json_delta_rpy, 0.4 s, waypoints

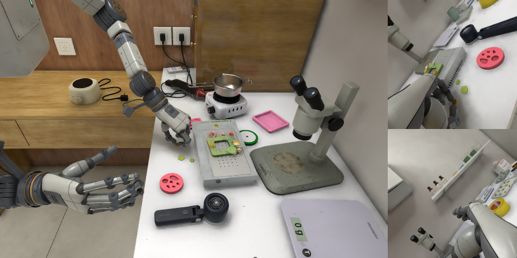R 276 -246 970, 89 45 7, 43 -88 18, 96, tips 15 -12 123, 21 106 124, 4 106 125, -13 107 122, -28 104 102. L 406 7 771, 11 -1 -99, -79 61 -9, 2, tips 18 -33 106, 18 -57 108, 6 -44 67, -10 -42 60, -22 -40 54. Camera 355 -574 1310, 13 76 -63, 99 -15 2

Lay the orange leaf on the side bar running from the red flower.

{"right": {"position": {"x": 0.1, "y": -0.1, "z": -0.2}}, "left": {"position": {"x": 27.8, "y": -4.3, "z": 42.3}, "rotation": {"roll": -0.4, "pitch": 0.1, "yaw": 1.4}, "grip": 0.00, "thumb": {"thumb_x": -0.2, "thumb_y": -0.8, "thumb_z": -0.8}, "index": {"index_x": 0.2, "index_y": 2.9, "index_z": -1.2}, "middle": {"middle_x": 0.0, "middle_y": 0.1, "middle_z": 0.1}, "ring": {"ring_x": -0.2, "ring_y": 0.5, "ring_z": -0.7}, "little": {"little_x": 0.3, "little_y": 0.0, "little_z": 0.3}}}
